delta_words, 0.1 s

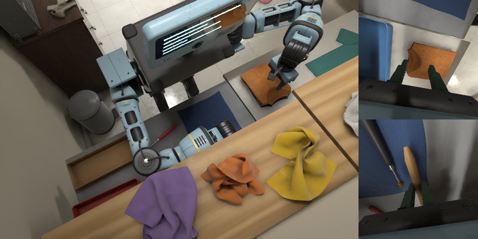R 92 994 242, -18 98 -11, 47 -1 -88, 17. L 367 855 509, 0 100 1, -46 0 89, 50. Base. Camera 1045, -5 93 37, 100 6 0

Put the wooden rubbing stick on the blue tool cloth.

R right 9 away 41 tipaway 0 close 6 L right 0 B500500500
